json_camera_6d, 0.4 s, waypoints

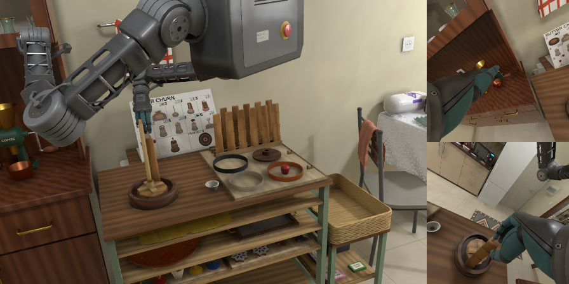R -256 -52 1461, 8 95 30, 8 29 -95, 24, tips 15 27 124, 23 66 125, 6 66 125, -10 40 66. L -530 -136 1200, 9 92 39, 62 26 -75, 28, tips 55 -104 74, 26 -143 97, 4 -150 106, -17 -142 101. Base. Camera 749, -8 -92 -38
{"right": {"position": [-0.256, -0.052, 1.461], "rotation": [0.994, -0.098, 0.054, 0.080, 0.294, -0.953], "gripper": 0.024, "thumb": [0.015, 0.027, 0.124], "index": [0.023, 0.066, 0.125], "middle": [0.006, 0.066, 0.125], "ring": [-0.010, 0.040, 0.066]}, "left": {"position": [-0.530, -0.136, 1.200], "rotation": [0.784, -0.303, 0.542, 0.615, 0.257, -0.745], "gripper": 0.028, "thumb": [0.055, -0.104, 0.074], "index": [0.026, -0.143, 0.097], "middle": [0.004, -0.150, 0.106], "ring": [-0.017, -0.142, 0.101]}, "base": [0.000, 0.000, 0.000]}

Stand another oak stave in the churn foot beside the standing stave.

{"right": {"position": [-0.217, -0.077, 1.497], "rotation": [0.942, 0.061, -0.331, -0.333, 0.304, -0.893], "gripper": 0.024, "thumb": [0.015, 0.027, 0.124], "index": [0.023, 0.066, 0.125], "middle": [0.006, 0.066, 0.125], "ring": [-0.010, 0.040, 0.066]}, "left": {"position": [-0.529, -0.136, 1.200], "rotation": [0.784, -0.303, 0.542, 0.615, 0.257, -0.745], "gripper": 0.027, "thumb": [0.055, -0.104, 0.075], "index": [0.026, -0.143, 0.097], "middle": [0.004, -0.153, 0.102], "ring": [-0.018, -0.145, 0.097]}, "base": [0.000, 0.000, 0.000]}
